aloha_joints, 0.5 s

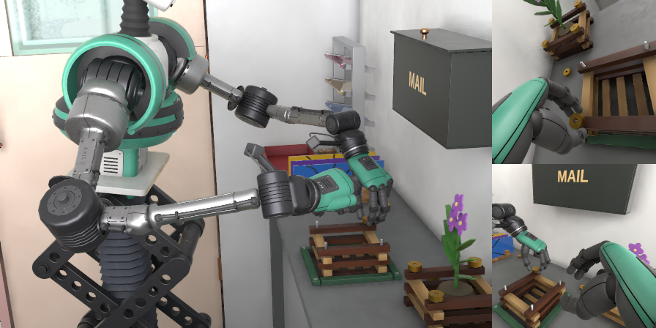R joints -6 54 18 104 118 -59 -30, 454 -296 212, 7 70 -71, 84 34 43, 32, tips 15 23 125, 24 71 126, 6 70 125, -10 40 66, -22 39 59. L joints 61 19 -65 81 56 -59 -1, 546 -50 87, -1 1 -100, -58 81 1, 24, tips 15 -27 124, 24 -65 125, 6 -67 125, -9 -40 57, -22 -41 52. Torso joints 248. Base. Camera 402 -1432 641, -8 95 -29, 100 8 -4
[1.070, 0.330, -1.136, 1.420, 0.976, -1.023, -0.019, 0.25, 0.015, -0.027, 0.124, 0.024, -0.065, 0.125, 0.006, -0.067, 0.125, -0.009, -0.040, 0.057, -0.022, -0.041, 0.052, -0.110, 0.939, 0.311, 1.819, 2.061, -1.024, -0.524, 0.34, 0.015, 0.023, 0.125, 0.024, 0.071, 0.126, 0.006, 0.070, 0.125, -0.010, 0.040, 0.066, -0.022, 0.039, 0.059, 0.248, 0.000, 0.000, 0.000]

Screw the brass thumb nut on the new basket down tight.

[0.970, 0.197, -1.116, 1.520, 0.301, -1.394, 0.985, 0.18, 0.015, -0.031, 0.124, 0.024, -0.063, 0.126, 0.006, -0.066, 0.125, -0.009, -0.040, 0.067, -0.021, -0.039, 0.060, -0.110, 0.939, 0.312, 1.821, 2.061, -1.023, -0.522, 0.34, 0.015, 0.023, 0.125, 0.024, 0.071, 0.126, 0.006, 0.070, 0.125, -0.010, 0.040, 0.065, -0.021, 0.039, 0.059, 0.248, 0.000, 0.000, 0.000]
